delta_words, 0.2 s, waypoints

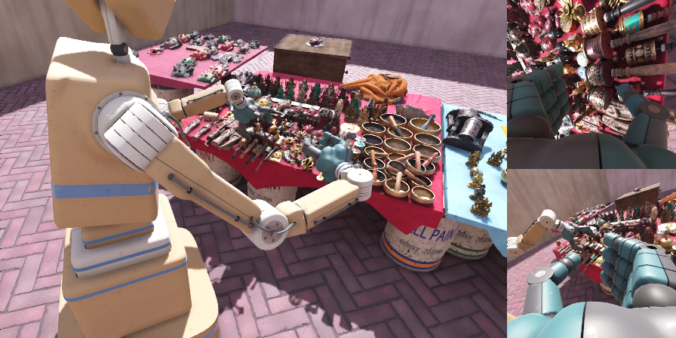R 247 557 957, -31 7 95, 91 33 27, 42, tips 0 -36 180, 43 32 183, 14 32 183, -14 32 183, -43 32 183. L 34 692 1353, 37 83 42, -54 56 -63, 101, tips 0 65 180, 43 -61 184, 14 -61 184, -14 -61 184, -43 -61 184. Camera 1207, 2 57 82, 100 -4 0

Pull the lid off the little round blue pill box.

R right 0 close 1t500500500i500500500m500500500r500500500l500500500 L right 5 up 22 away 3 tipaway 0 open 2t500501500i500500500m500500500r500500500l500500500
